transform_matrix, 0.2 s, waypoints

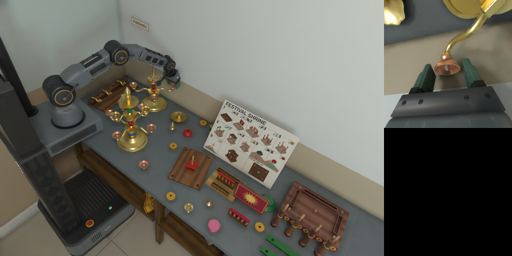R 718 -80 927, 34 3 -94, -9 100 0, 61. Base. Camera -260 -1022 1879, 57 43 -70, 67 -73 9
matrix: -0.936 -0.092 0.340 0.718 -0.086 0.996 0.033 -0.080 -0.342 0.001 -0.940 0.927; gripper: 0.061
base: 0.000 0.000 0.000

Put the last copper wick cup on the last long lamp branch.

matrix: -0.940 -0.097 0.328 0.710 -0.092 0.995 0.029 -0.089 -0.330 -0.003 -0.944 0.946
